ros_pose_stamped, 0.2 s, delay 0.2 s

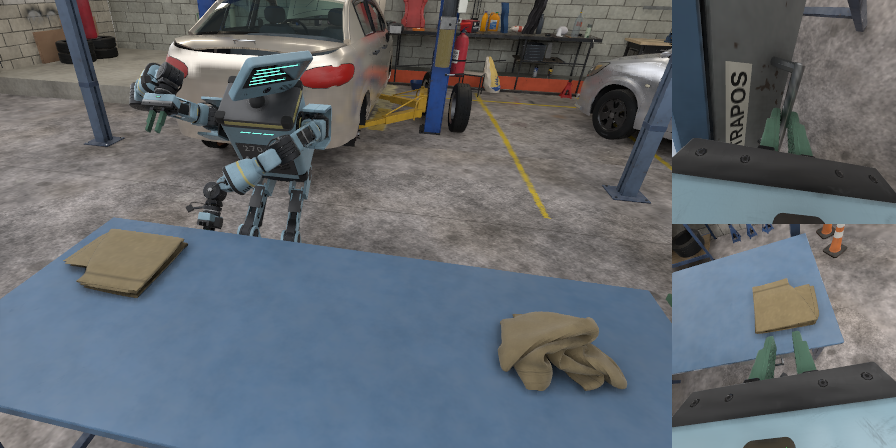R 643 -176 1154, 74 0 -68, 0 -100 0, 24. L 675 -37 724, 60 0 -80, -80 1 -60, 12. Base. Camera 1831 675 1588, -84 -16 -51, -20 98 2
right_pose: {position: {x: 0.6429, y: -0.1762, z: 1.1544}, orientation: {x: -0.916, y: 0.003, z: -0.402, w: 0.001}}
right_gripper: {position: 0.0239}
left_pose: {position: {x: 0.6749, y: -0.0366, z: 0.7238}, orientation: {x: -0.668, y: 0.673, z: -0.224, w: 0.225}}
left_gripper: {position: 0.0117}
base: {forward: 0.0000, left: 0.0000, turn_left: 0.000}

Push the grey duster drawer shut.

right_pose: {position: {x: 0.6433, y: -0.1756, z: 1.1541}, orientation: {x: -0.916, y: 0.003, z: -0.401, w: 0.000}}
left_pose: {position: {x: 0.6804, y: -0.0343, z: 0.7237}, orientation: {x: -0.671, y: 0.669, z: -0.225, w: 0.228}}
left_gripper: {position: 0.0001}
base: {forward: 0.0001, left: 0.0000, turn_left: 0.000}
